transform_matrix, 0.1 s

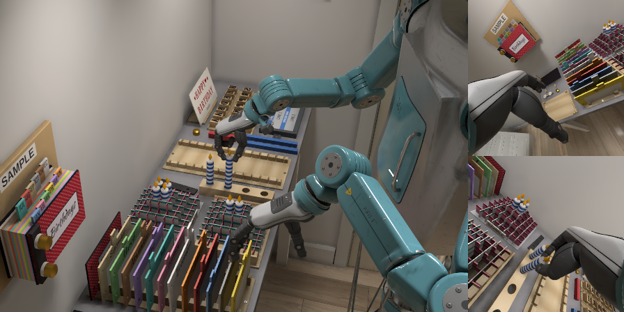R 459 -260 126, 0 0 -100, 97 -25 0, 6, tips 15 31 124, 16 60 125, 7 44 70. L 390 230 267, 0 0 -100, -100 0 0, 96, tips 15 12 123, 21 -106 124, 4 -106 125. Base. Camera 480 1007 1016, -2 -82 -57, -100 0 3
right matrix: 0.246 0.969 -0.001 0.459 0.969 -0.246 0.002 -0.260 0.002 -0.001 -1.000 0.126; gripper: 0.006; thumb: 0.015 0.031 0.124; index: 0.016 0.060 0.125; middle: 0.007 0.044 0.070
left matrix: 0.000 -1.000 0.000 0.390 -1.000 0.000 0.000 0.230 0.000 0.000 -1.000 0.267; gripper: 0.096; thumb: 0.015 0.012 0.123; index: 0.021 -0.106 0.124; middle: 0.004 -0.106 0.125
base: 0.000 0.000 0.000

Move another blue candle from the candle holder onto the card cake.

right matrix: 0.246 0.969 -0.002 0.459 0.969 -0.246 0.002 -0.260 0.001 -0.002 -1.000 0.163; gripper: 0.000; thumb: 0.016 0.042 0.121; index: 0.017 0.050 0.122; middle: 0.007 0.044 0.069
